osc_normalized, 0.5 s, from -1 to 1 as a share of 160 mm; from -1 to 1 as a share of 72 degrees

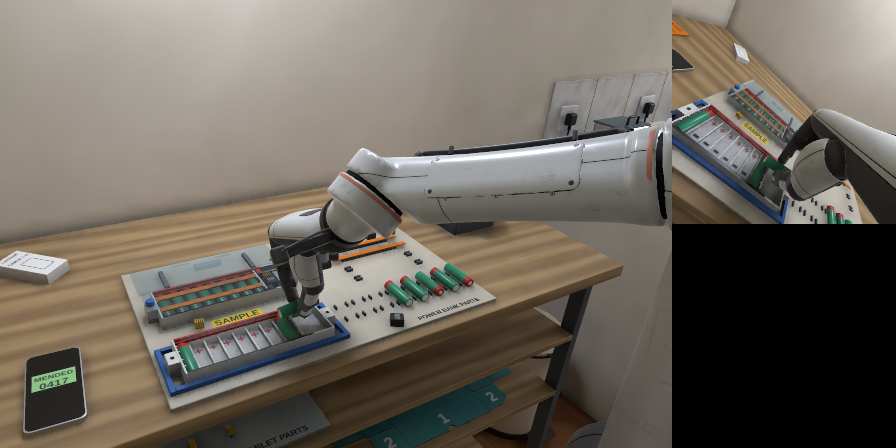R 455 257 888, 14 -4 -99, 94 33 12, 2, tips 21 50 176, 23 84 177, 9 64 89, -15 60 80, -31 59 72. Base. Camera -213 385 1360, 86 -23 -45, -24 -97 4

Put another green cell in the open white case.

[-0.071, 0.219, 0.011, 0.010, -0.032, 0.297, 1.00, 0.000, 0.000, 0.000, 0.000, 0.000, 0.000, 0.000, 0.000, 0.000, 0.000, 0.000, 0.000, 0.000, 0.000, 0.000, 0.000, 0.000, 0.000]
